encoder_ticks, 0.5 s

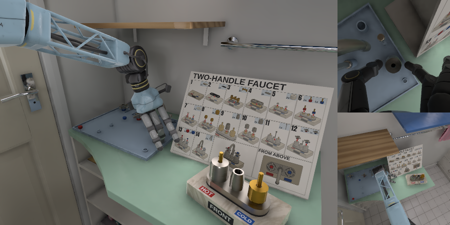R joints -26 21 -22 91 -5 57 131, 769 62 875, 22 -18 -96, -53 -85 3, 58, tips 0 -42 176, 30 124 157, 0 40 178, -30 125 157. Torso joints 171. Camera 249 -393 1250, 72 56 -40, 61 -79 -1
1750,2286,1803,3086,1994,2700,3533,58,0,-42,176,30,124,157,0,40,178,-30,125,157,171

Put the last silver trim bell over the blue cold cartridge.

1750,2289,1803,3092,1994,2692,3534,51,0,-37,176,30,123,157,0,35,178,-30,124,157,171
